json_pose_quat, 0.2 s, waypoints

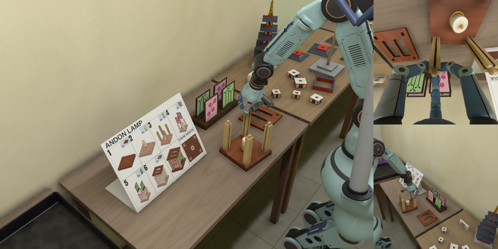R 429 51 171, 25 -7 -97, 58 81 10, 24, tips 0 -22 147, 14 9 147, -19 11 147. Base. Camera -212 1126 1104, 52 -57 -63, -75 -66 -2
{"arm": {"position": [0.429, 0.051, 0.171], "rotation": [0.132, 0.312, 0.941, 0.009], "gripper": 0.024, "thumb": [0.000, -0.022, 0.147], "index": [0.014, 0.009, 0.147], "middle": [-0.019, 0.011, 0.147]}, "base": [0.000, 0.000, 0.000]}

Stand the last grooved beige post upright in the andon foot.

{"arm": {"position": [0.429, 0.051, 0.169], "gripper": 0.009, "thumb": [0.000, -0.017, 0.145], "index": [0.010, 0.002, 0.144]}}
